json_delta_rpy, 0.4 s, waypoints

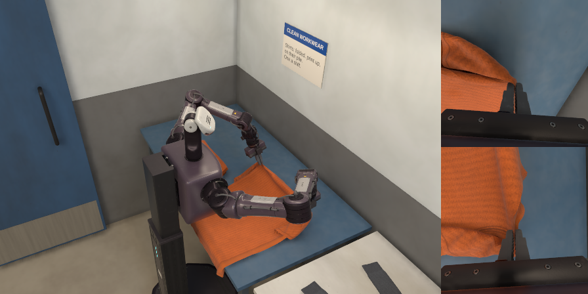R 535 -215 913, 26 20 -94, 97 -5 25, 3. L 534 197 913, 26 -20 -94, 97 6 25, 3. Base. Camera -442 -1198 2237, 37 72 -58, 88 -47 -1

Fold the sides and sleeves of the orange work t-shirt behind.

{"right": {"position": {"x": 6.2, "y": -0.3, "z": -1.1}, "rotation": {"roll": -0.1, "pitch": -0.9, "yaw": 0.0}, "grip": 0.01}, "left": {"position": {"x": 5.8, "y": 0.1, "z": -1.0}, "rotation": {"roll": 0.2, "pitch": -0.9, "yaw": 0.0}, "grip": 0.03}, "base": {"forward": 0.2, "left": 0.0, "turn_left": 0.0}}
